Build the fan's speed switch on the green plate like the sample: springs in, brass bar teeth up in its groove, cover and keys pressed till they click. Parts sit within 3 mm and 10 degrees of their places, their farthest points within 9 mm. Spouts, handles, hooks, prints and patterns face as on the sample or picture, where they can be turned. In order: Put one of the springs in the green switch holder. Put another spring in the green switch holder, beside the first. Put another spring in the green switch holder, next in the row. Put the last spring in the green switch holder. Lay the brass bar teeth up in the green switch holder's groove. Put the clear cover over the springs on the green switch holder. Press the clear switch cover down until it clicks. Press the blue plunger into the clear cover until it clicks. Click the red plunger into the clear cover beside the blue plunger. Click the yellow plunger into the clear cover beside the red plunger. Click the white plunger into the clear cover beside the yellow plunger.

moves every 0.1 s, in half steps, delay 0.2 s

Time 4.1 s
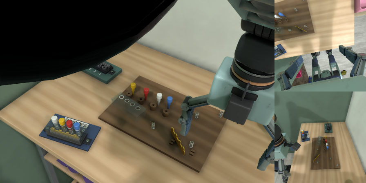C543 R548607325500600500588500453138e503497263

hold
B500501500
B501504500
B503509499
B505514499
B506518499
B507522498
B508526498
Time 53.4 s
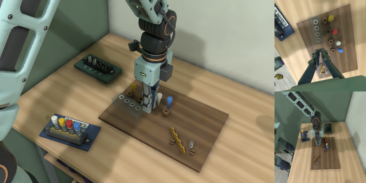C543 R517646390499600501555499583009e483513340

R436500590505500507500
R436500590505500507500
R434500591505500507500
R436502590504500505500
R438502589507500506500
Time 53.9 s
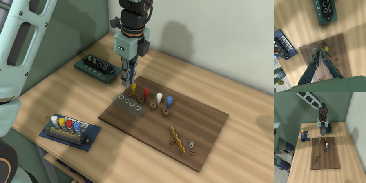C543 R499643414493600504555500583009e479517349

R438502589507500506500
R436500590507500506500
R439504586504500505500
R443508580504500505500e477542544
R456514562504500505500e482536536
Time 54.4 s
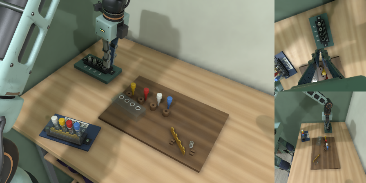C543 R480643441487599508556500583009e475525361

R472514538504500505500
R486510519
R496504506
hold
hold
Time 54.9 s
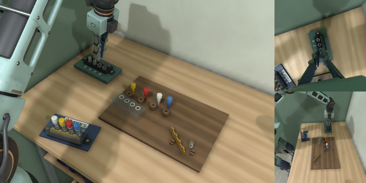C543 R471646453484598510555500583009e472534370

hold
hold
R502516499
R502530499
R503532501
R502524499
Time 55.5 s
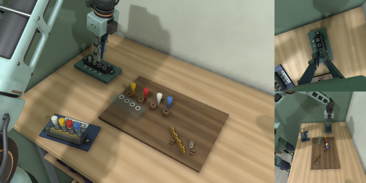C543 R471648452484598510555500583009e472535370

R502514499498500496500
R502510499496500491500
R500512500490500487500
R498512501489500483500
R496514502488500481500
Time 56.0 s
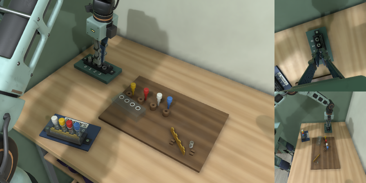C543 R471651453487599510555499583009e471537372

R496516502489502483500
R498518501492502490500
R500518500
hold
hold
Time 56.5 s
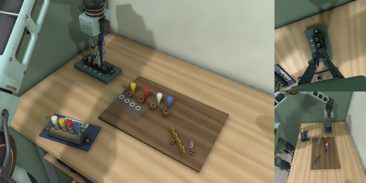C543 R470651453500600500556500583009e462540377

R504508498506500508500
R507498495511500517500
R507494495513500521500
R503494497513500521500
R502504499508500514500
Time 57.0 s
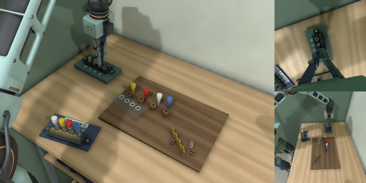C543 R471651453492600506556499583009e466538374

R502512499502500504500
R502512499497500497500
R500506500497500493500
R498504501492500486500
R496504502489500483500
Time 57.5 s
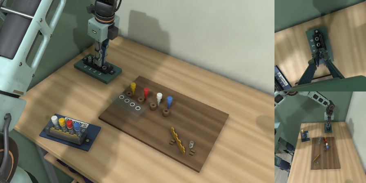C543 R472652452486599509556500583009e472537372

R497506503489500483500
R497504503489500485500
R499504503494500492500
hold
hold
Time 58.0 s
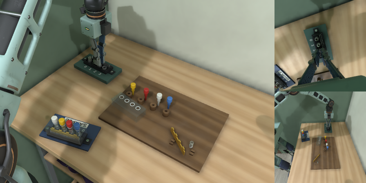C543 R471653453500600500556500583009e463541377

R500504500500500500516
hold
hold
hold
R501490497
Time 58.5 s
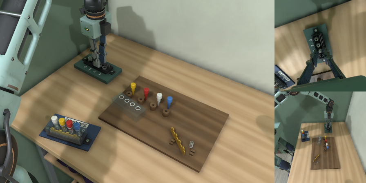C543 R471654453500600500556500583026e462541377

R505472496
R523464482500502500500
R548468460500506500500
R572476444500512500500
R578486437500516500500
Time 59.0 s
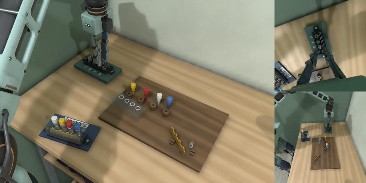C543 R473649451500600500556500583026e463537375

R579494434498518501500
R579498434498518501500
R578500433500518500500
R576500429500518500500e524476468
R574500428500518500500
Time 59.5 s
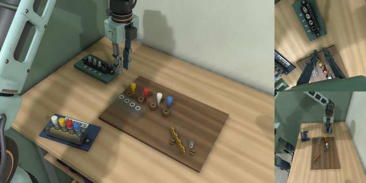C543 R494645434500600500567500574026e472527365

R572500429497518499500
R572500424497518499500
R569500421500518500500
R568500419500518500500
R564498421500518500500
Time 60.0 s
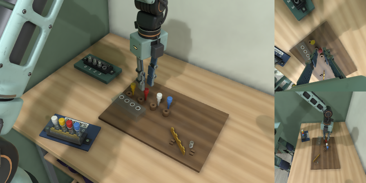C543 R516645412500600500580500560026e479522355

R562500420498518501500
R561500418498518501500
R560502414499518498500
R557502413499520498500
R554504417500518500500
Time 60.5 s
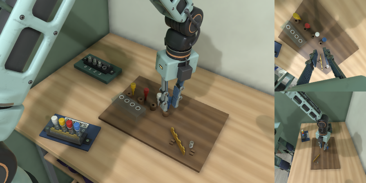C543 R534645390500600500589500545026e487518345

R553512419498518501500
R542520435498516501500
R526526459500510500500
R515520479499506498500
R505510491
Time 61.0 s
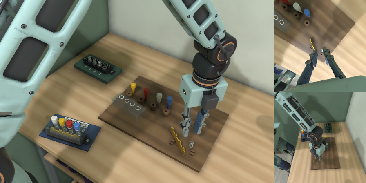C543 R547649369499600500595500530026e494517337

hold
hold
hold
R500514500
R500528500
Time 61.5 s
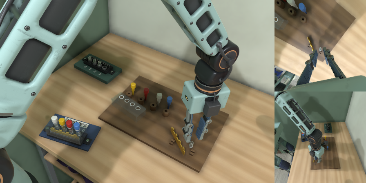C543 R548651368500600500596500528026e496519337

R500532500
R500526500
R500514500
hold
hold
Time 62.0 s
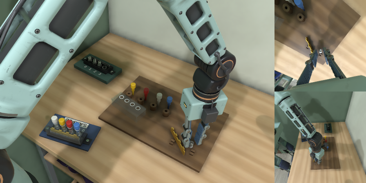C543 R548657368500600500596500528026e498522338

R498500501500500500474
hold
hold
hold
hold
hold
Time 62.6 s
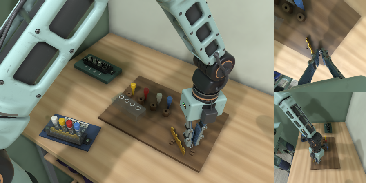C543 R548657368500600500596500528012e499522339

R500498500
R500482500
R497460503e477480497
R479444517500498500500
R456440536498494501500
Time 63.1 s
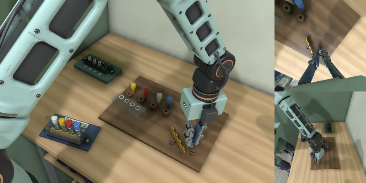C543 R548656368500600500596500528009e498521338

R437456552496486500500
R428476561495482498500
R421490566495482498500
R419496566496482500500
R425500568496482500500
